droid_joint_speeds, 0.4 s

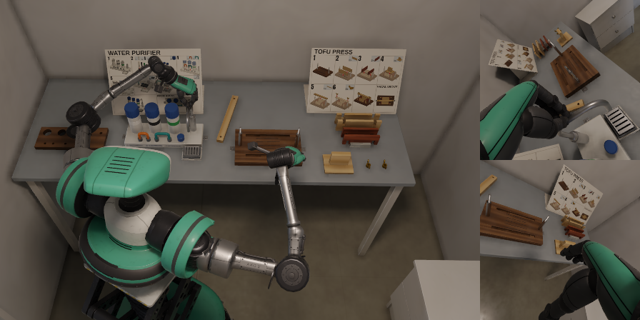R joints 96 81 -55 120 -97 88 -144, 460 -318 307, 0 0 -100, 100 1 0, 96, tips 15 -12 123, 21 106 124, 4 106 125, -13 107 122, -28 104 102. L joints 97 46 -70 78 103 -75 -31, 598 177 235, 0 -1 -100, -48 88 -1, 0, tips 17 -43 124, 24 -52 126, 5 -46 123, -10 -41 61, -22 -40 55. Torso joints 215. Base. Camera -374 -606 1533, 52 29 -80, 50 -87 1

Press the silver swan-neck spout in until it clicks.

[0.00, 0.02, 0.01, 0.02, 0.01, 0.00, 0.00, 0.00, 0.000, 0.000, 0.000, 0.000, 0.000, 0.000, 0.000, 0.000, 0.000, 0.000, 0.000, 0.000, 0.000, 0.000, 0.000, 0.10, -0.02, 0.03, -0.02, 0.02, -0.10, 0.05, 1.00, -0.001, 0.024, 0.004, 0.003, -0.024, 0.003, 0.004, -0.023, 0.002, 0.000, 0.002, 0.006, 0.002, 0.000, 0.005, 0.000, 0.000, 0.000, 0.000]
